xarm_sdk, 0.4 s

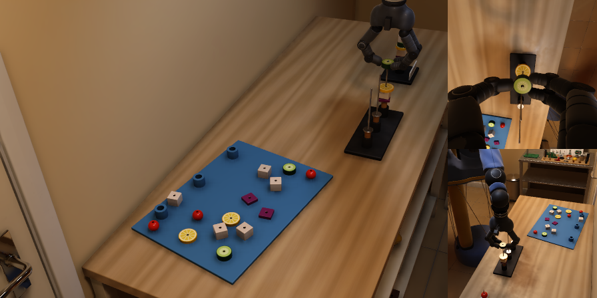R 41 -1135 172, 0 0 -100, -83 56 0, 25, tips 0 -26 159, 15 21 159, -15 21 160. Base. Camera 545 177 897, -3 -81 -58, -99 9 -8
arm.set_servo_cartesian([41.2, -1134.6, 171.6, 180.0, 0.0, -123.7])
arm.set_gripper_position(140)
arm.move_thumb(0.0, -26.4, 158.8)
arm.move_index(15.2, 20.9, 159.5)
arm.move_middle(-15.2, 21.5, 159.7)
base.move(0.0, 0.0, 0.0)

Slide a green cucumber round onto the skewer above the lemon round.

arm.set_servo_cartesian([40.6, -1135.0, 122.1, 180.0, -0.1, -123.7])
arm.set_gripper_position(57)
arm.move_thumb(0.0, -23.9, 158.1)
arm.move_index(15.2, 18.3, 158.1)
arm.move_middle(-15.2, 19.9, 159.1)
base.move(0.0, -0.1, 0.0)
